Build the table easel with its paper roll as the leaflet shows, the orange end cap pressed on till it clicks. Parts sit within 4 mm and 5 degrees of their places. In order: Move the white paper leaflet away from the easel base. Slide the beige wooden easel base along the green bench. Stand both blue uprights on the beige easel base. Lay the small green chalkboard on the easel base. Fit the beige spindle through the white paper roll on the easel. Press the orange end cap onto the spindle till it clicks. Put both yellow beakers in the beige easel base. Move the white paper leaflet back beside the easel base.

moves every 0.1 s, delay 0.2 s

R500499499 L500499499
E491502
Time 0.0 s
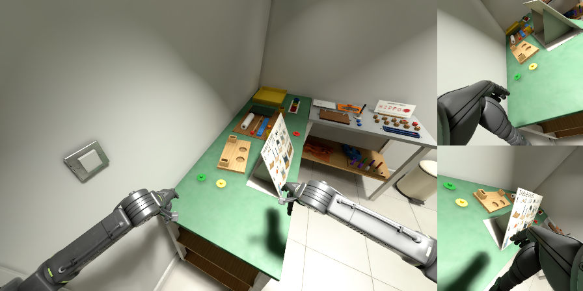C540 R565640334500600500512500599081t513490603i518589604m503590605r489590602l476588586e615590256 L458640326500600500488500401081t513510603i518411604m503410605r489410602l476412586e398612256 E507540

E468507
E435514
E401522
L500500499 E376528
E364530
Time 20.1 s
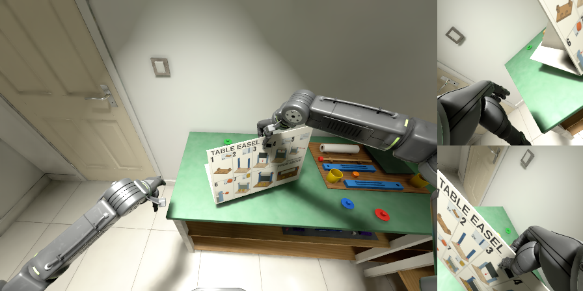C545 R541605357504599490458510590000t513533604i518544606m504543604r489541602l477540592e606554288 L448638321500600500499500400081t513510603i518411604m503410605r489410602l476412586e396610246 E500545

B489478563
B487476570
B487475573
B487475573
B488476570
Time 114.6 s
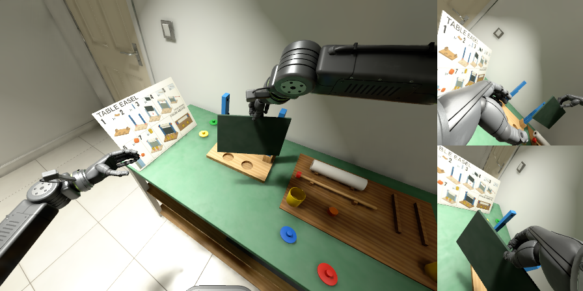C545 R528572349500600502485498599000t516544602i518559605m503556605r489553601l477558592e599525287 L434598328600500500500500400062t513498604i517423605m503424606r490423602l477422590e386600230 E500545

R499491557505512500500e465502522
R499492550504510500500e467504520
R500493541504508500500e471504516
R500495526
R501497513502503500500
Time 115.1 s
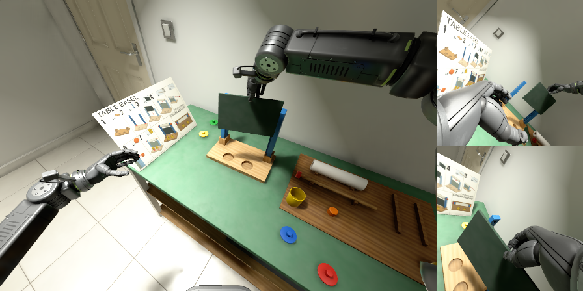C545 R528569372502600505500495600000t516544602i518559605m503556605r489553601l477558592e586524295 L434598327600500500500500400062t513498604i517423605m503424606r490423602l477422590e386600230 E500545

hold
hold
hold
R501499499501500500500
hold
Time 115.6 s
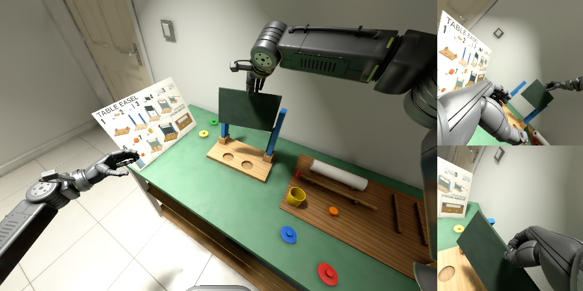C545 R528568377502600507504493600000t516544602i518559605m503556605r489553601l477558592e581525298 L434598327600500500500500400062t513498604i517423605m503424606r490423602l477422590e386600230 E500545

hold
hold
hold
R507499508501500499500
R513499518502500499500
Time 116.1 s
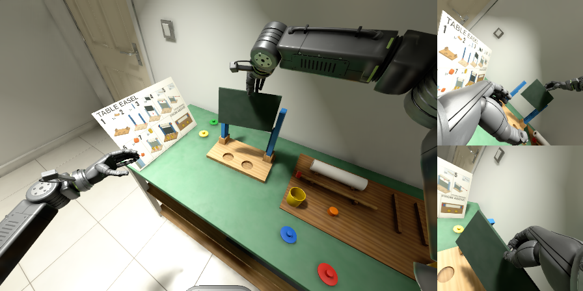C545 R528569377502600507504493600000t516544602i518559605m503556605r489553601l477558592e581525298 L434598327600500500500500400062t513498604i517423605m503424606r490423602l477422590e386600230 E500545

R518499527
R519499530502500499500
R516500525502502499500
R511499518501505500500
R506500510501509500500
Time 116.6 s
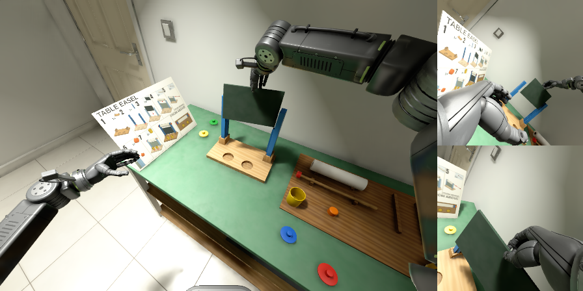C545 R533569386504600509504491600000t516544602i518559605m503556605r489553601l477558592e580527299 L434598327600500500500500400062t513498604i517423605m503424606r490423602l477422590e386600230 E500545

R503499504501511500500
R501500501501511500500
R500500499501511500500
R499500499500511500500
R499501499500511500500e487497502
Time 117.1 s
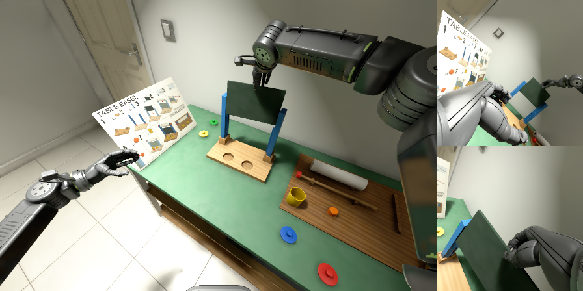C545 R535569390505599509516490598000t516544602i518559605m503556605r489553601l477558592e576528301 L434598327600500500500500400062t513498604i517423605m503424606r490423602l477422590e386600230 E500545

R500505499500508500500
R501510498
R501513498
R502516498
R501521499
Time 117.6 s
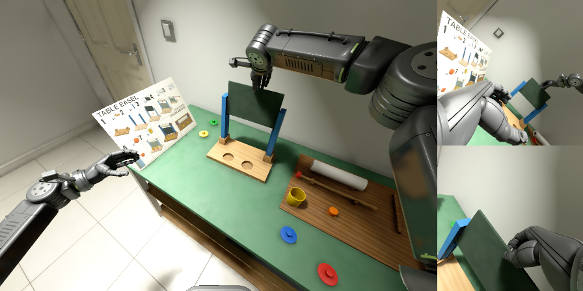C545 R534571390506599508527490596000t516544602i518559605m503556605r489553601l477558592e572528302 L434598327600500500500500400062t513498604i517423605m503424606r490423602l477422590e386600230 E500545

R501529499
R501539498
R501546498e500519506
R501551498e499521506
R501551498e496521507
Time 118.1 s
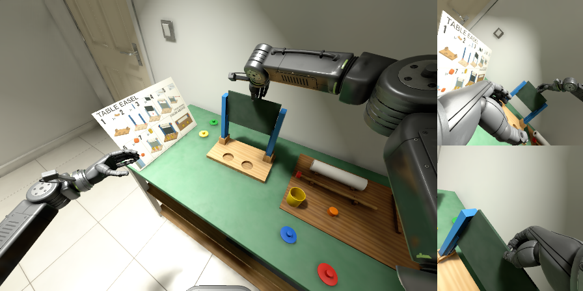C545 R534583390506599508527490596000t516544602i518559605m503556605r489553601l477558592e573532304 L434598327600500500500500400062t513498604i517423605m503424606r490423602l477422590e386600230 E500545

R501545498
R501537499
R501529499
R501523499
R501515498
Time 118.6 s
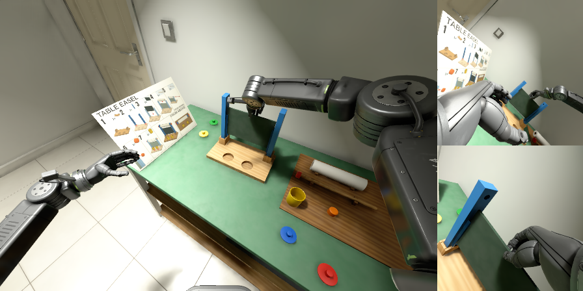C545 R534601390506599508527490596000t516544602i518559605m503556605r489553601l477558592e573540306 L434598327600500500500500400062t513498604i517423605m503424606r490423602l477422590e386600230 E500545

hold
hold
hold
hold
Rt501508496i500493498m500497499
Rt500503499i500498500m500499500
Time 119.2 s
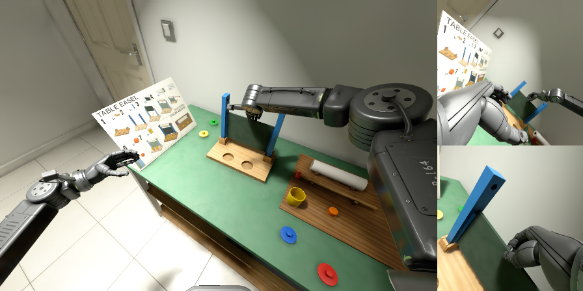C545 R534606390506599509527490596002t516543602i518560605m503556605r489553601l477558592e572544306 L434598327600500500500500400062t513498604i517423605m503424606r490423602l477422590e386600230 E500545

Rt500499500i500501500m500501500r500501500l500501500
Rt500499500i500501500r500502500l500502500
Rt500498500i500502500m500502500r500503500l500503500
Rt500498500i500502500m500503500r500503500l500503500
Rt499491500i500506500m500506500r500506500l500506500
Rt498478502i500511500m500511500r500511500l500509500
Rt497472502i500515500m500515500r500515501l500514500
Rt498471501i500516500m500518500r500518501l500514499
Rt498474500i500514500m500519500r500517500l500513496
